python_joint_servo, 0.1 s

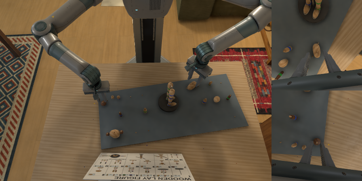R joints 87 43 -95 97 -93 83 -131, 630 -258 66, 0 0 -100, 10 -99 0, 26. L joints 110 48 -125 121 -89 66 20, 513 264 77, 0 0 -100, -75 -66 0, 49. Torso joints 762. Base. Camera 1128 7 1089, -48 -6 -88, -3 100 -6
right.servo_j([1.523, 0.756, -1.663, 1.699, -1.625, 1.453, -2.295])
right.gripper.move(0.026)
left.servo_j([1.916, 0.833, -2.187, 2.108, -1.547, 1.148, 0.349])
left.gripper.move(0.049)
torso.move(0.762)
base.move(0.000, 0.000, 0.000)

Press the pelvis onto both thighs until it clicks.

left.servo_j([1.908, 0.833, -2.189, 2.107, -1.557, 1.144, 0.350])
